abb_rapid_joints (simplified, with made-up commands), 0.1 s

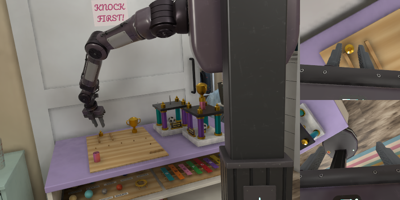R joints 120 46 -113 121 -79 17 163, 407 -176 335, 0 0 -100, 0 -100 0, 110. L joints 67 67 -119 44 -17 31 -96, 489 657 75, 42 -6 -91, -16 -99 0, 34. Torso joints 817. Base. Camera -740 181 459, 97 14 -21, 12 -99 -9
T_ROB_R: MoveAbsJ [120.3,46.0,-112.7,121.4,-79.0,17.4,162.9], v10, fine, tool0;
T_ROB_R: g_MoveTo 110.0;
T_ROB_L: MoveAbsJ [67.3,67.4,-118.6,44.2,-17.4,31.2,-95.9], v10, fine, tool0;
T_ROB_L: g_MoveTo 33.7;
Set_torso [816.9];
Set_base [0.0,0.0,0.0];

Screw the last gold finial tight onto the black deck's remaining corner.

T_ROB_L: MoveAbsJ [65.4,66.2,-118.0,42.6,-16.1,31.6,-95.0], v80, fine, tool0;
